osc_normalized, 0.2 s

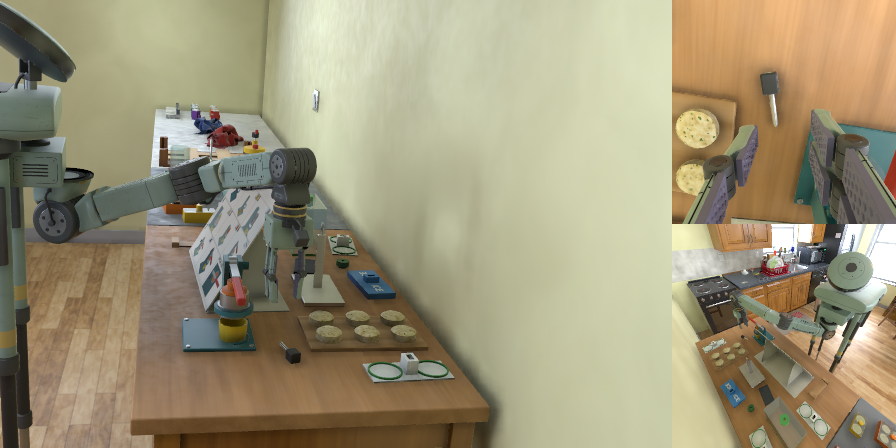R 649 -502 142, 0 -2 -100, -100 -8 0, 40. Base. Camera 305 -1812 669, 30 91 -27, 95 -29 9

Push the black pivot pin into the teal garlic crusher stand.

[0.083, -0.110, -0.215, -0.030, 0.008, 0.082, 0.33, 0.000, 0.000, 0.000]
